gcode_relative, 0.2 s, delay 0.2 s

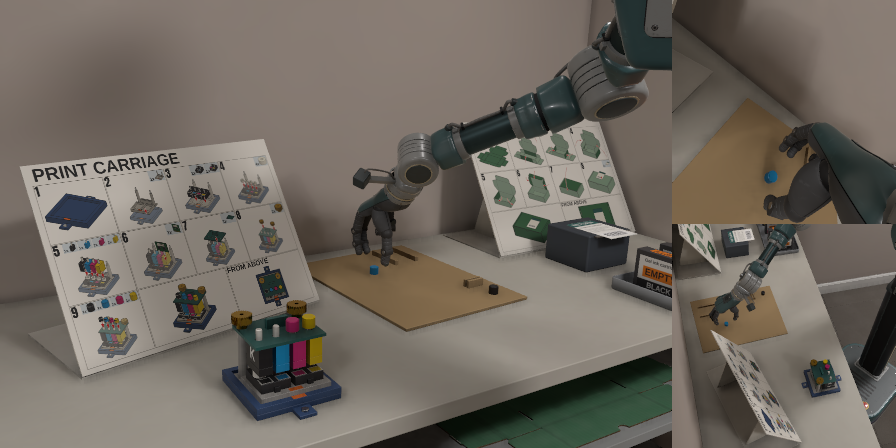R 537 -474 47, 1 -1 -100, 83 -56 1, 60, tips 15 9 124, 24 84 125, 6 84 125, -10 40 66, -22 39 59. Base. Camera 53 692 445, 42 -87 -26, -90 -44 1

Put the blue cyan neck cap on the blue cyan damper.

G91 G1 X-0.3 Y0.3 Z-0.5 A0.0 B0.0 C0.0 S60.1
